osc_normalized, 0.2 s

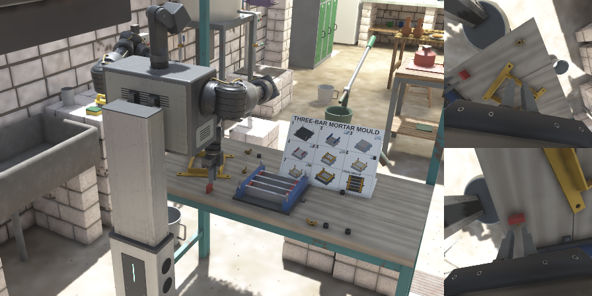R 322 -55 930, 0 0 -100, 100 -1 0, 18. L 399 200 1072, 0 0 -100, 68 73 0, 14. Base. Camera -1230 -915 1933, 80 42 -43, 47 -88 1

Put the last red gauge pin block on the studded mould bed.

[0.003, -0.007, -0.111, 0.000, 0.000, 0.000, 0.67, 0.000, 0.000, 0.000, 0.000, 0.000, 0.000, 0.75, 0.000, 0.000, 0.000]
